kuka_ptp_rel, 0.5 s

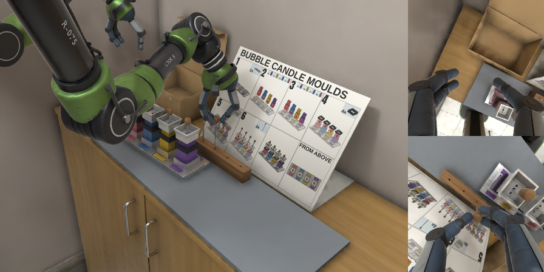R joints -14 17 87 -37 -87 -115, 595 -159 149, 0 0 -100, -59 81 0, 11, tips 0 -15 146, 12 14 147, -12 14 147. L joints 8 20 96 39 -96 100, 640 234 241, 26 5 -97, 22 -98 0, 62, tips 0 40 145, 12 -39 147, -12 -39 146. Torso joints 837. Base. Camera -136 -716 678, 65 54 -54, 65 -76 3

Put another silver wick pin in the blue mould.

R: PTP_REL {A1 -0.07, A2 0.23, A3 1.56, A4 0.03, A5 -1.47, A6 -1.00}
R: GRIP(0.0)
R: SET_thumb({thumb_x 0.0, thumb_y 14.5, thumb_z -7.3})
R: SET_index({index_x 0.0, index_y -11.1, index_z -5.2})
R: SET_middle({middle_x 0.0, middle_y -12.0, middle_z -5.2})
L: GRIP(62.1)
